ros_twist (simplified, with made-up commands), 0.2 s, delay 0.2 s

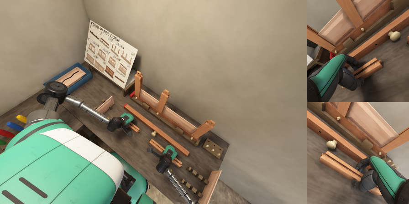R 370 -182 33, 0 0 -100, 100 -3 0, 29, tips 15 26 124, 24 70 125, 6 71 125, -10 40 65, -21 39 59. L 375 129 34, 1 0 -100, -100 0 -1, 30, tips 16 -25 124, 24 -70 125, 6 -70 125, -10 -40 65, -22 -39 59. Base. Camera 139 -117 964, 45 21 -87, 59 -80 12

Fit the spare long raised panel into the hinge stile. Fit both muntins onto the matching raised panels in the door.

right_twist: {linear: {x: -0.001, y: 0.001, z: -0.009}, angular: {x: 0.00, y: 0.00, z: 0.00}}
right_gripper: {position: 0.010}
right_thumb: {thumb_x: 0.010, thumb_y: 0.108, thumb_z: -0.035}
right_index: {index_x: -0.003, index_y: -0.050, index_z: -0.013}
right_middle: {middle_x: 0.000, middle_y: -0.045, middle_z: -0.016}
right_ring: {ring_x: 0.000, ring_y: 0.000, ring_z: -0.009}
right_little: {little_x: 0.002, little_y: 0.000, little_z: -0.007}
left_twist: {linear: {x: 0.001, y: 0.000, z: -0.007}, angular: {x: 0.00, y: 0.00, z: 0.00}}
left_gripper: {position: 0.010}
left_thumb: {thumb_x: 0.010, thumb_y: -0.110, thumb_z: -0.038}
left_index: {index_x: -0.003, index_y: 0.053, index_z: -0.016}
left_middle: {middle_x: -0.004, middle_y: 0.052, middle_z: -0.021}
left_ring: {ring_x: 0.000, ring_y: 0.000, ring_z: -0.007}
left_little: {little_x: 0.002, little_y: 0.000, little_z: -0.007}
cmd_vel: {linear: {x: 0.000, y: 0.000}, angular: {z: 0.00}}
